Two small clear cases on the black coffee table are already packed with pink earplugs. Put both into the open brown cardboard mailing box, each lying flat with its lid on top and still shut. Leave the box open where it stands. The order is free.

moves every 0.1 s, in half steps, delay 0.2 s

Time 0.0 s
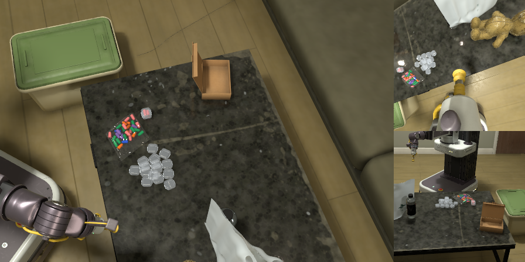C562 R457764318556582511512505401040e407726321

hold
R501506516498496503500
R504518538494492505500
R506530565488488509500
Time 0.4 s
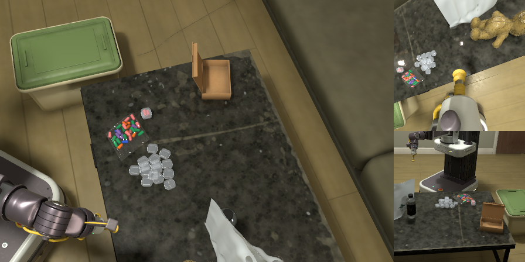C562 R457764319555583511513505401040e407726322

R509538587483482512500
R509544600480480513500
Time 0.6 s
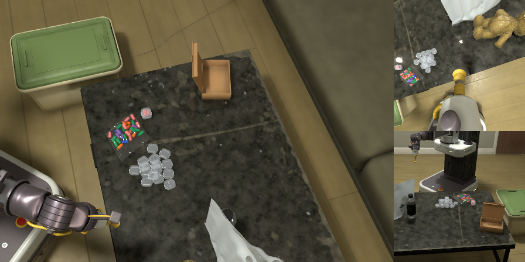C562 R458767323553584511516502401040e408727325

R507546603479478511500
R505546602479478511500
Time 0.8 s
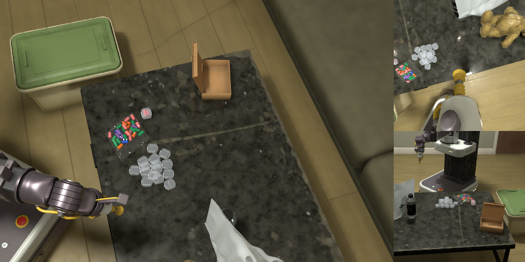C562 R459772336547588507525495403040e412731338

R504546604479478511500
R502544602484478508500
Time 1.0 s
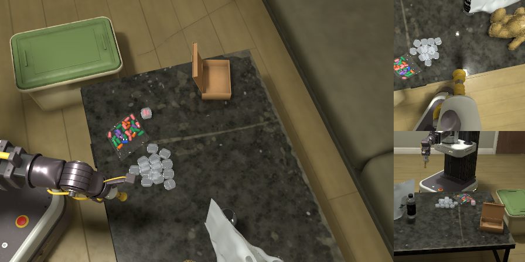C562 R459776345544590505531489406040e413732343

R499544600492478504500
R498544602497478500500
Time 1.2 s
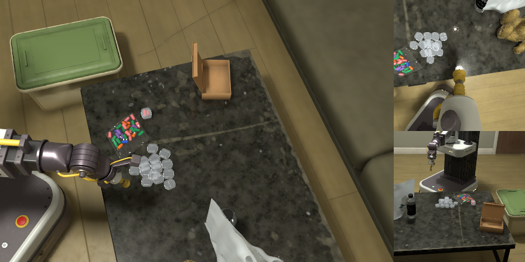C562 R460782359540592501541483411040e415738359

R495546602500478500500
R493546601500478500500
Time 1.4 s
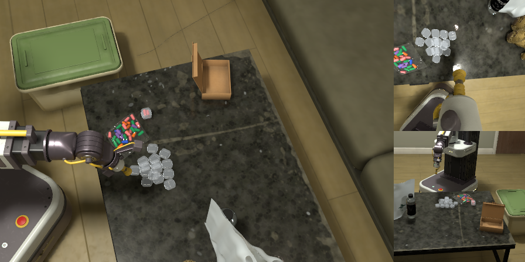C562 R459787370539592502549481415040e415741367

R493544601500478500500
R493544601500478500500
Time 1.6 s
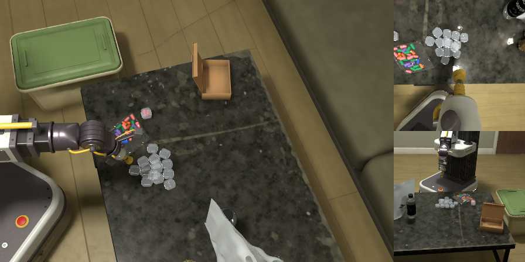C562 R459792381539592505555481419040e415746375

R493544601500478500500
R495546602500478500500
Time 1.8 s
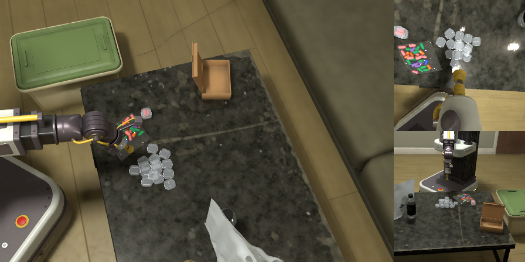C562 R458797392539592508562481424040e415750383

R498546602501478498500
R496544600501480498500
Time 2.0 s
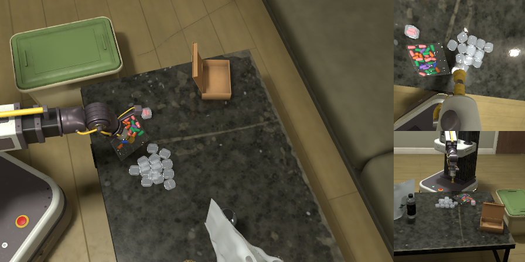C562 R457803404538592511568480429040e415754391

R496544600500480500500
R498544602500480500500
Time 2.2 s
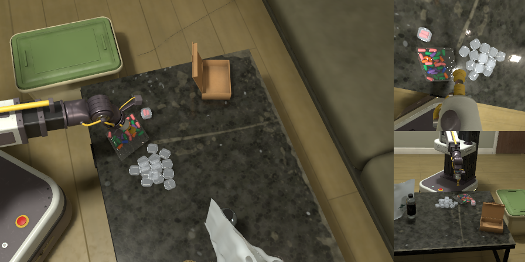C562 R457807415538592514573480435040e416758399

R501546601500482500500
R499540590500484500500
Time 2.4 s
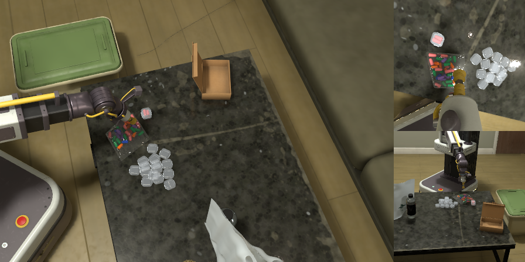C562 R457812426537592516578479441040e417762408

R499532570501486498500
R499520544
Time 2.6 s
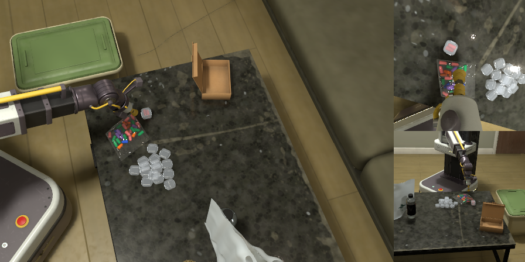C562 R457817436536592518581479446040e418766416

R501506518500496500500
hold
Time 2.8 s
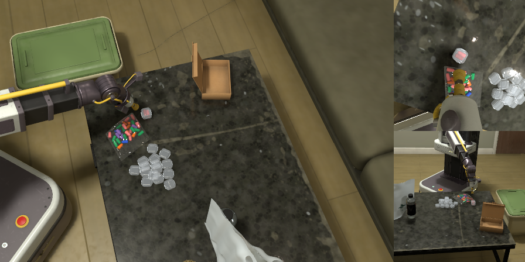C562 R457820441536591520583479448040e418769420

hold
R500502500500500503500
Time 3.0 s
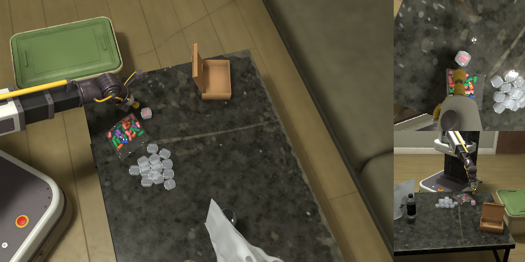C562 R457820442535591520583479449040e419769420

R510508503496502509500
R522516504492502517500
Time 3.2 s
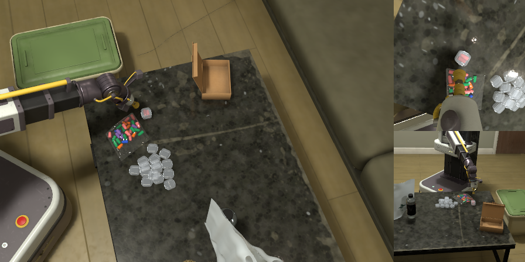C562 R457820442535592520583479449040e419769420

R524520505487502523500
R522520504485500526500
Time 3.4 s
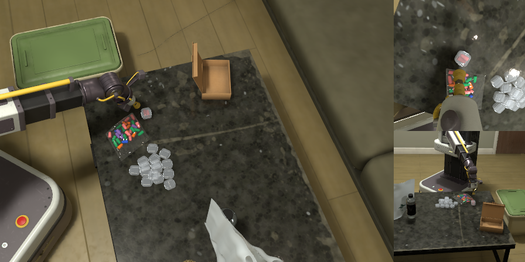C562 R459821442529594517584483449040e424769422

R519522505484500528500
R516526502485502526500
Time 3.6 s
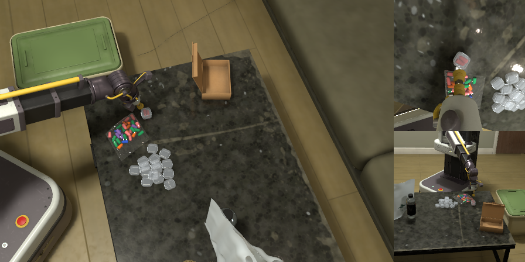C562 R461824443520597511586488450040e430770426

R512530501486502525500
R507534500489500521500
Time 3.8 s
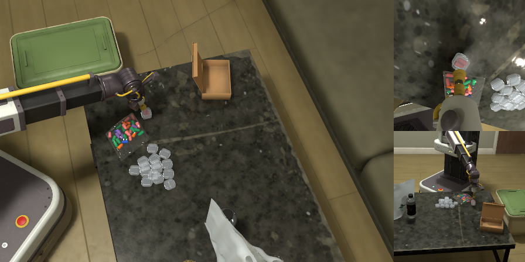C562 R463826443512599507586493450040e434771427

R504530501493500512500
R500520500498500503460
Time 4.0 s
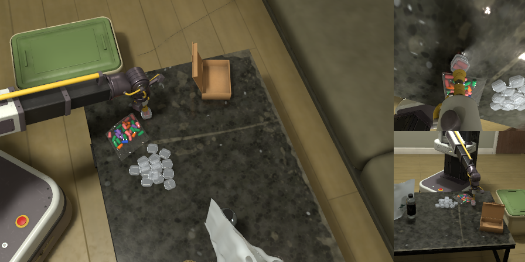C562 R464830443502600501586499450040e442775431

R500512500
R500506500
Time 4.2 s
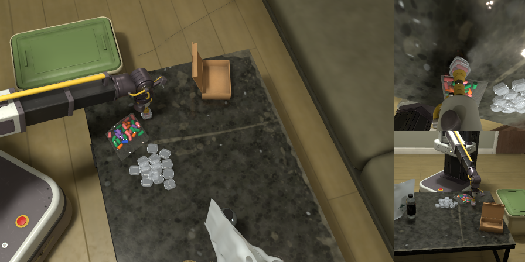C562 R464833444500600500586500450040e443777432

hold
R500502500
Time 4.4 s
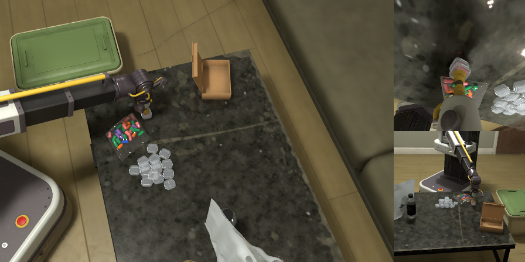C562 R464833444500600500586500450040e443778432

hold
hold
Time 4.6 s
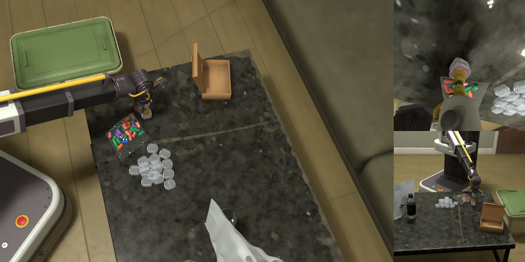C562 R464833444500600500586500450040e443778432

hold
hold
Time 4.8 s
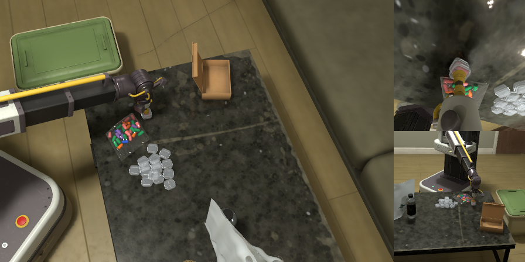C562 R464833444500600500586499450000e443778432

R500488500
R500476500
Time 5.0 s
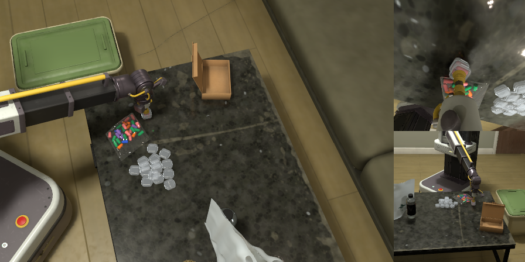C562 R464833444500600500586500450000e443778432

R503462500505500494500
R507456500509500484500
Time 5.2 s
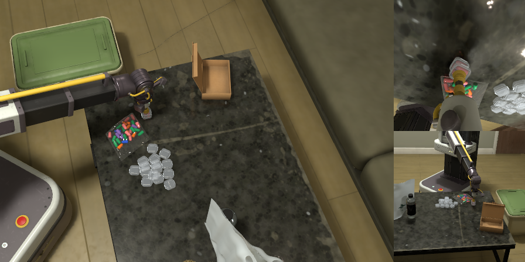C562 R464831444500600500586500450000e443776432

R510458500511502479500
R514466501514502475500
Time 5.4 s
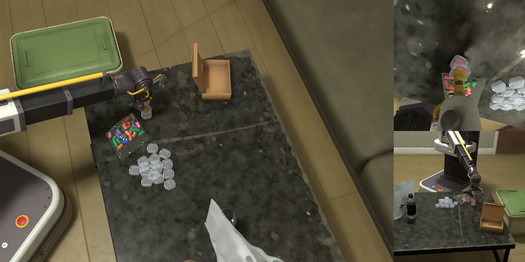C562 R465826444506600503586497450000e441772430

R520472500513502477500
R522478501509502482500
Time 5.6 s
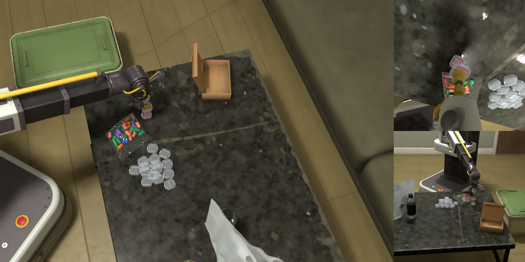C562 R466822444514599508585492449000e438769428

R514488501506500489500
hold
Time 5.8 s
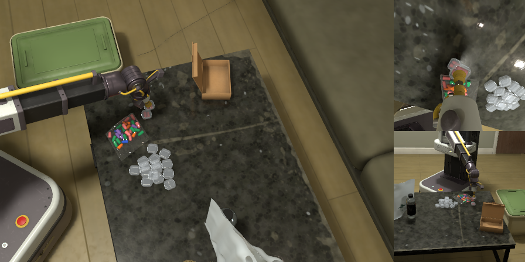C562 R469820444521597511584488448000e437767427

R500500500
hold
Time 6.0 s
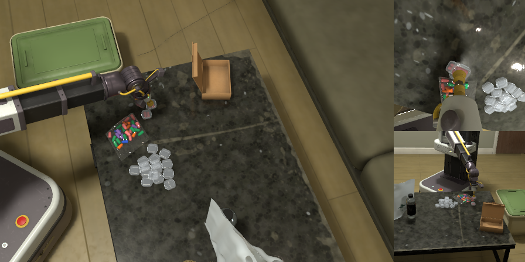C562 R469819444523597513584487448000e437767426

R504498501
R524492501498502499500
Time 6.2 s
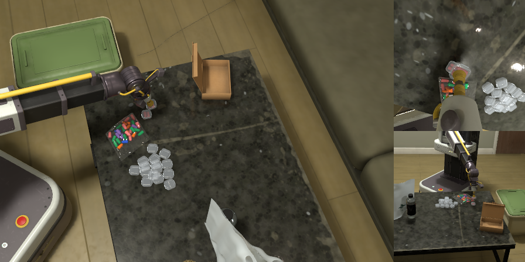C562 R469819444523597513584487448000e437767426

R552486502500504497500
R578478504503506492500
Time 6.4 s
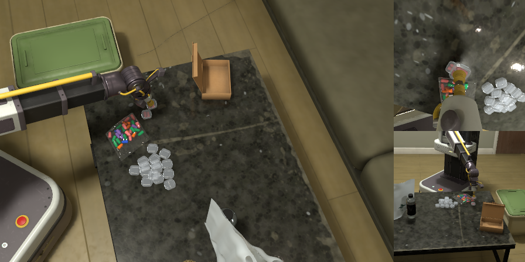C562 R471819444523596512584486448000e439767426

R596472506507506488500
R604468509509506482500
